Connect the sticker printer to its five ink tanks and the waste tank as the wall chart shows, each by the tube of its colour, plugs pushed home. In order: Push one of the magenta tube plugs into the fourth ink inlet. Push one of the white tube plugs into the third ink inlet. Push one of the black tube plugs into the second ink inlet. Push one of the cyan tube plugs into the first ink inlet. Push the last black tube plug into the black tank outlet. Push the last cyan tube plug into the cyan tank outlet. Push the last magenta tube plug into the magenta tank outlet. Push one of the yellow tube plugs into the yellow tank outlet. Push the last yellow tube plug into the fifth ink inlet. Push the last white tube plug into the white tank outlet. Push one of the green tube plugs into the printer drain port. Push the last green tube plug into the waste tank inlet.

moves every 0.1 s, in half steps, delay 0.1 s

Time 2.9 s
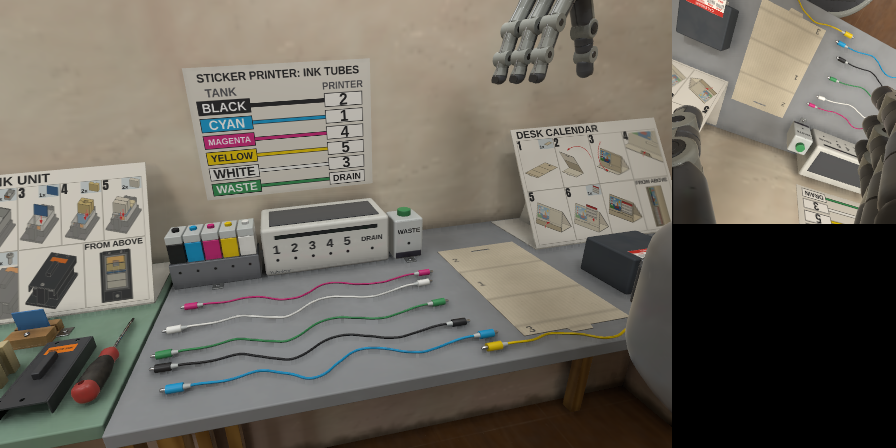C522 R586499405500600500415500448153t500408676i530590678m500590678r470590678e592398312

hold
B503500506
B509500520
B516501538
R494502501 B522501552
B525501557
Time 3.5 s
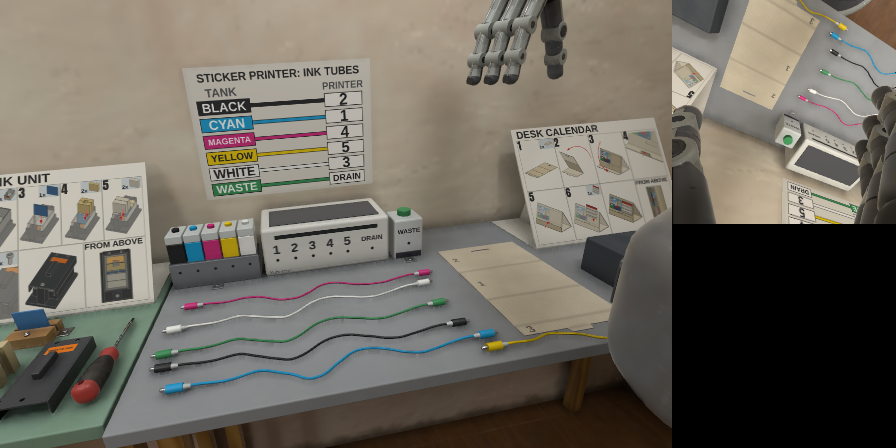C522 R572499409500600500419500441153t500408676i530590678m500590678r470590678e588398315

R498500500 B524501555
B519501545
B512500529
R504498499
R506498500
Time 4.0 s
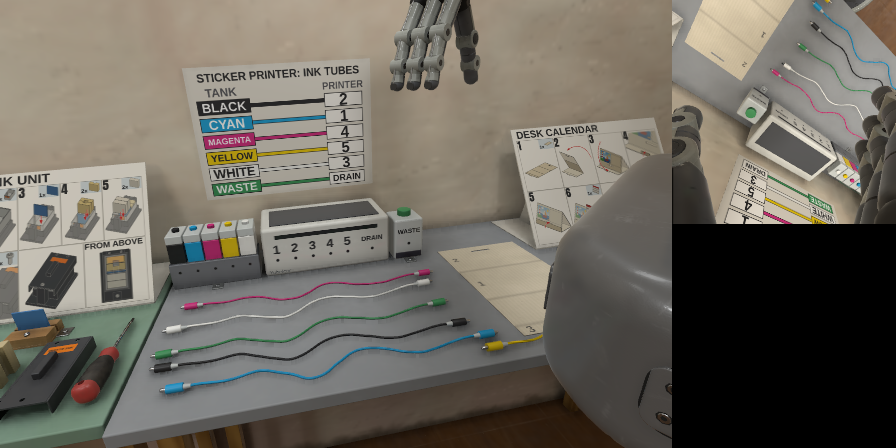C522 R544499412500600500430500429153t500408676i530590678m500590678r470590678e574398323

hold
hold
hold
hold
hold
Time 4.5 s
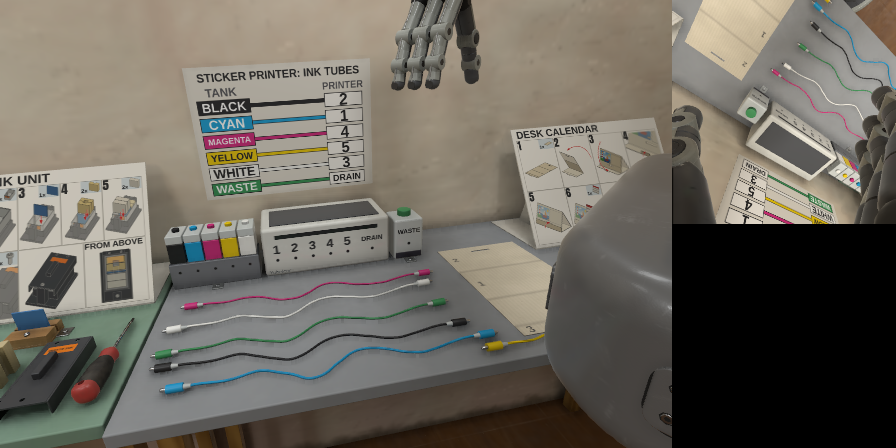C522 R545499412500600500430500429153t500408676i530590678m500590678r470590678e574398323

Ri500504499r500504499
Ri500514494r500514494
Ri500522488r500522488
Ri500520488r500522487
Ri500516489r500516489
